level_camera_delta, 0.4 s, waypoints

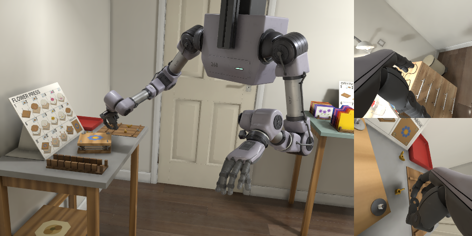R -298 552 1634, 31 92 24, -66 2 75, 3, tips 16 35 108, 22 63 109, 5 45 65, -12 42 57, -28 40 52. L 189 426 820, -5 96 -29, 76 22 61, 96, tips 15 12 123, 26 -105 124, 5 -106 125, -16 -106 122, -40 -102 103. Base. Camera 606, 2 28 96, 100 -6 0

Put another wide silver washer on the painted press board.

R438444397486443499497t501503499i500498499m500500500r500500500l500500500 L500500500500500500500 B500500500
